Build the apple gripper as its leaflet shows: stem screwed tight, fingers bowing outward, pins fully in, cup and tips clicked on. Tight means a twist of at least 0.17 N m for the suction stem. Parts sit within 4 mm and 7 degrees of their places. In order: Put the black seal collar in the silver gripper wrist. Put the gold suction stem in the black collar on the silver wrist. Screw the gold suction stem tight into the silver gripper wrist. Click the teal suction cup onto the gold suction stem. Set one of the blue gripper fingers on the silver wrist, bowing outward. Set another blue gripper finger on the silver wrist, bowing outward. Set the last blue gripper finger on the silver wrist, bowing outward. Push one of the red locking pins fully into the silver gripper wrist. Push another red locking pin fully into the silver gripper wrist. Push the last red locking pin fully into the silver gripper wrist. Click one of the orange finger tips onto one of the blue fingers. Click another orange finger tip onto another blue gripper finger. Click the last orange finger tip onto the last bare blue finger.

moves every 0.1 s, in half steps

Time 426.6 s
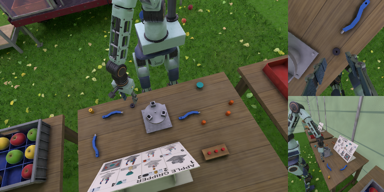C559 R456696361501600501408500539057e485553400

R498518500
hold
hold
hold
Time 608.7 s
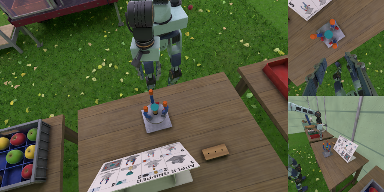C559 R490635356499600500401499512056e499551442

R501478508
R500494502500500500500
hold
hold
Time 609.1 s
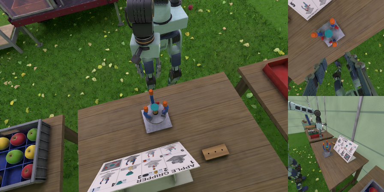C559 R490632357499600500401499512056e499550443

hold
hold
hold
hold
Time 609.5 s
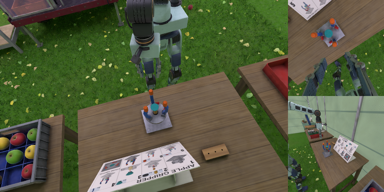C559 R490632357499600500401499512056e499550443

done
